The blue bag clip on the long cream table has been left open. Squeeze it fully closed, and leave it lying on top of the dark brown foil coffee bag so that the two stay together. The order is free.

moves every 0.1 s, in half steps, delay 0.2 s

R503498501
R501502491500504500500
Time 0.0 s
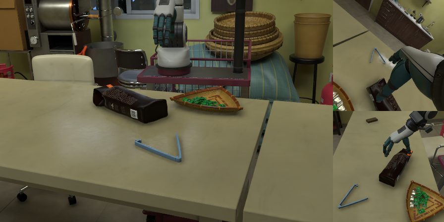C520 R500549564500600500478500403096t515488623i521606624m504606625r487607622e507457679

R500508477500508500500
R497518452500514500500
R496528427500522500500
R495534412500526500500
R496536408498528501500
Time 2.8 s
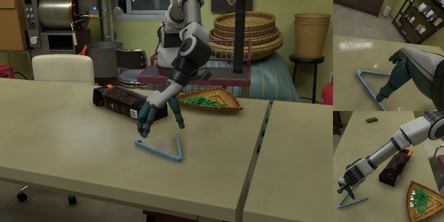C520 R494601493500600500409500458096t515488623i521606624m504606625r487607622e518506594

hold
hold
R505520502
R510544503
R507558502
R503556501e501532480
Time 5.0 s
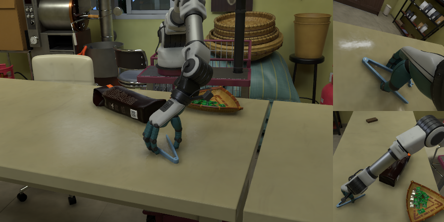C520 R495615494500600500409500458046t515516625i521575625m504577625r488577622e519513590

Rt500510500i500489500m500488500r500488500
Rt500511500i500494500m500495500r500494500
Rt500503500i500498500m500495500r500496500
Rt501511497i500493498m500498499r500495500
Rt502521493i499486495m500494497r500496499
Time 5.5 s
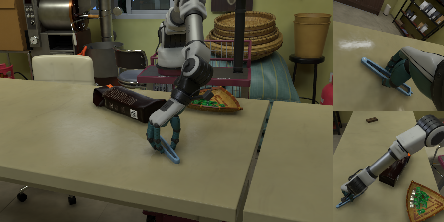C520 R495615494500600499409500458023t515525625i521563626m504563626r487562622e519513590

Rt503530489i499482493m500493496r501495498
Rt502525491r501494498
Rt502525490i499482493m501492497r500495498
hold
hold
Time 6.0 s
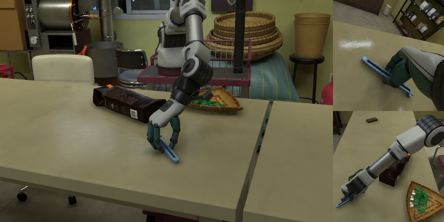C520 R495615494500600499409500458015t515530624i521560625m504560624r488558622e519513590

R501482502t501524492i499484494m500494498r501497499
R501462502t501521493i500486495m500495498
R501430502501496502500t501518495i500487496m500496499r501498499
R498404507503492501500t500517495
R493394522502490499500t500516495i499488496m500497499
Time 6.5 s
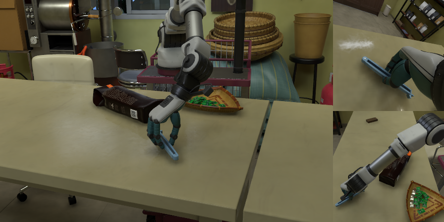C520 R495612494500600499409500458015t516529624i520560625m504559624r488557621e519511591

R487398539502488499500t500516495i499490496r500499500
R480418563501488502500t500515496
R474442580501490502500
R469462595502490499500t500514496i500490497r500498499
R465482600502488499500i500491497
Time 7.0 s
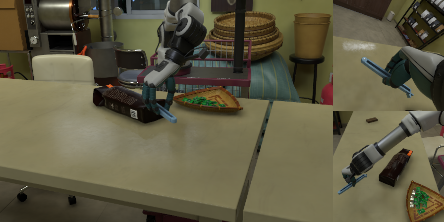C520 R492587504499600501414499449016t515529624i521559625m504559625r488558622e516493604

R465492602503488501500
R466496604503490501500e483448568
R466496604503490501500
R466498604502490499500
R467496606500490500500
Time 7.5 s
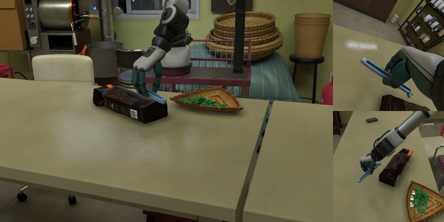C520 R482583530499600502420500440016t515528624i521559626m504559625r488558622e512475623

R465498602501490502500
R466498604503488501500
R466502604503488501500
R466510598503490501500
R471518588503490501500
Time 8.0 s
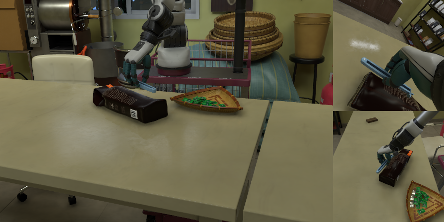C520 R473584558498600502427500432016t515528624i521559626m504559625r488558622e509465642

R482524562
R494524530500496500500
R501516508
R501504502
hold
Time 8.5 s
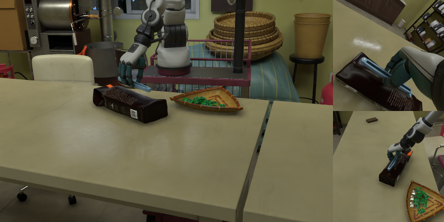C520 R467589573497600503431500427016t515528624i521559626m504559625r488558622e508462650

hold
Rt501513497
hold
hold
hold
hold
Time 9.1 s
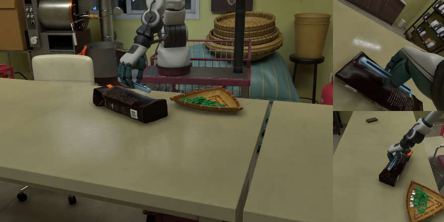C520 R467590573497600503431500427016t515528624i521559625m504559625r488558622e508463649

R504514500
R504532500
R504534500503500501500
R503528501
R503518501
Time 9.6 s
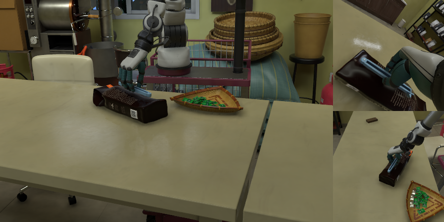C520 R468594573497600503431500427016t515528624i521559625m504559625r488558622e508464646

R501510502
R501502502
hold
hold
Rt501511497i499493498m500498499r500499500
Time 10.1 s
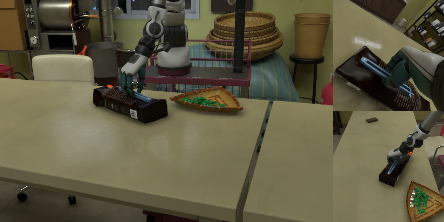C520 R468598573497600504431500427016t515528624i521559625m504559625r488558622e507466641

R503494501t500504499i500498499m500499499r500499500
Rt500499500i500501500m500501500r500501500
Rt500497500i500503500m500503500r500503500
R501494502t500495500i500505500m500505500r500504500
R501492502t500484499i500517499m500514500r500514500
R503482501t500475500i500523501m500526501r500529500
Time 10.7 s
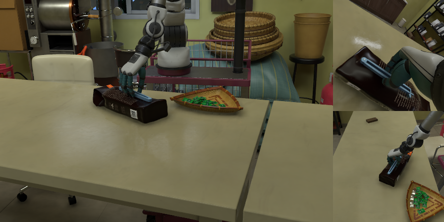C520 R468598573497600504431500427020t515526624i521561626m504560625r488559622e507466641

R503470501t500476500i500529500m500529501r500528501
R501444502t500486500m500521500
R500422500r500510499
R503410501
R503410503
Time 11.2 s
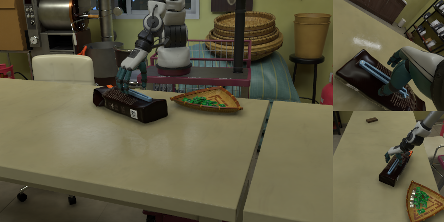C520 R468591573497600504431500428080t515498624i521593626m504593626r487591623e509463647

R501428504
R503452501500500500500
R502474499
hold
hold
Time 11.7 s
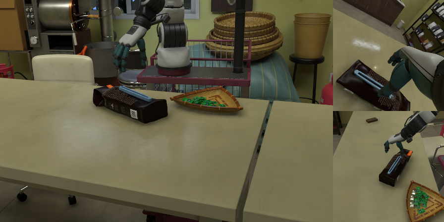C520 R468573573497600504431500428084t515497624i521596625m504596625r487596622e505459665

hold
hold
hold
hold
hold
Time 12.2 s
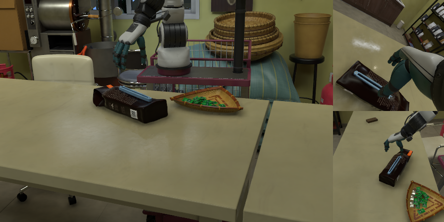C520 R468571573497600504431500428084t515497624i521596625m504596625r487596622e505459665

hold
hold
hold
hold
hold
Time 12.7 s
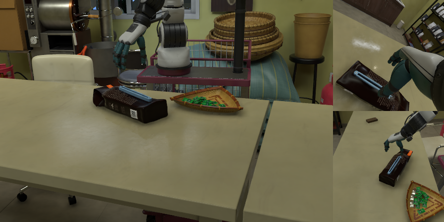C520 R468571573497600504431500428084t515497624i521596625m504596625r487596622e505459665

hold
hold
hold
hold
hold
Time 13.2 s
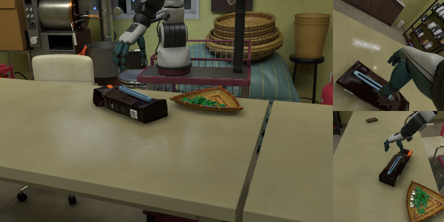C520 R468571573497600504431500428084t515497624i521596625m504596625r487596622e505459665

hold
hold
hold
hold
hold
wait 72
done
